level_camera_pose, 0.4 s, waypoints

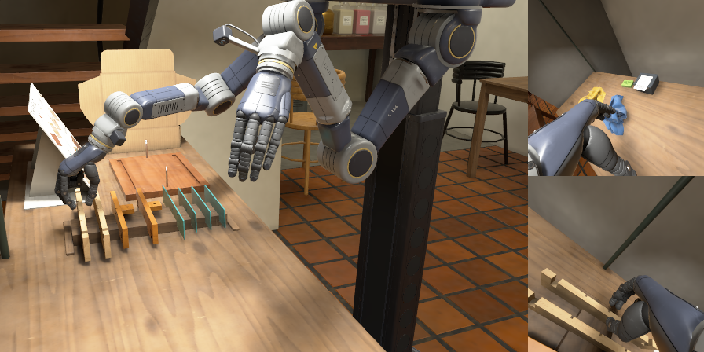R -416 478 1122, 0 100 0, -93 0 -37, 20, tips 15 29 124, 23 64 126, 6 65 125, -10 40 66, -22 39 60. L -24 256 793, -15 99 4, 18 -2 98, 96, tips 15 12 123, 21 -106 124, 4 -106 125, -13 -107 122, -28 -104 102. Base. Camera 1328, 1 34 94, 100 -3 0
R396620530500600500407500463020t500500500i500500500m500500500r500500500l500500500 L494564448485599504518498598096t500500500i500500500m500500500r500500500l500500500 B500500500

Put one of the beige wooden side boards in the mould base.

R396626530500600500407500463019t500501500m499500500
